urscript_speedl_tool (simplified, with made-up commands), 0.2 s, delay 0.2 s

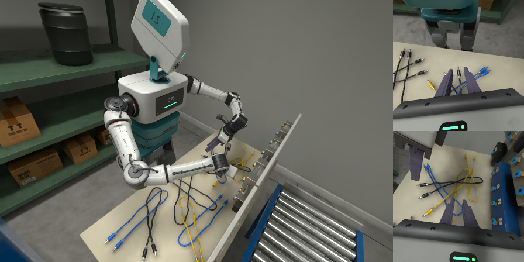R 246 687 621, 35 76 54, 84 0 -54, 24. L 165 681 780, -43 89 16, 35 0 94, 34. Base. Camera 764, 8 59 80, 99 -14 0

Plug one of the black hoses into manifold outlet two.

right: speedl(in_tool([-0.073, 0.001, 0.083, 0.00, 0.00, 0.00]), a=5)
right: rq_move(207)
left: speedl(in_tool([-0.056, -0.001, 0.117, 0.01, -0.04, 0.00]), a=5)
left: rq_move(193)
set_base([0.000, 0.000, 0.00])
